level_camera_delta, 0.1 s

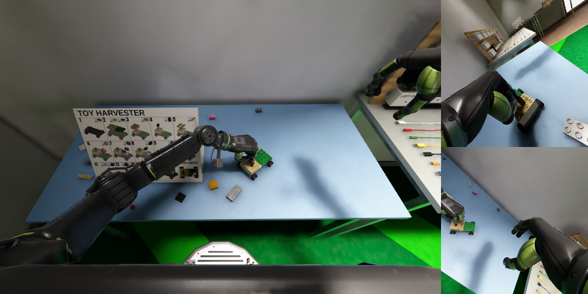R 357 248 301, 0 100 0, -17 0 99, 60, tips 15 9 124, 24 84 125, 6 84 125, -10 40 66, -21 39 60. L 119 575 353, 35 93 -3, -93 35 -15, 0, tips 21 -44 80, 17 -47 124, 6 -43 74, -10 -40 66, -22 -38 60. Base. Head 0 54. Camera 1416, 0 81 59, 100 0 0

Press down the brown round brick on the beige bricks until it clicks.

R500500500t500500500i500500500m500501500r500500500l500500500 L499508499499500501500t500500500i500498501m500500500r500500500l500500500 B500500500
